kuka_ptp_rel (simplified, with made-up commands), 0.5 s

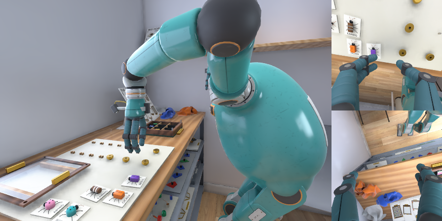R joints 138 116 -80 129 124 -109 -43, 291 -358 245, 0 0 -100, 0 100 0, 126, tips 0 -75 146, 12 74 147, -12 74 147. L joints 98 130 -78 132 -74 81 -48, 292 447 104, -1 4 -100, 29 -95 -4, 42, tips 0 30 145, 12 -29 147, -12 -29 146. Torso joints 417. Base. Camera -43 822 299, 51 -84 -17, -86 -52 -3

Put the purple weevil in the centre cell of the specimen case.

R: PTP_REL {A1 0.05, A2 0.06, A3 0.05, A4 0.03, A5 0.04, A6 -0.05, A7 0.01}
L: PTP_REL {A1 -1.67, A2 4.39, A3 -9.34, A4 -2.44, A5 -3.63, A6 -7.62, A7 -8.18}
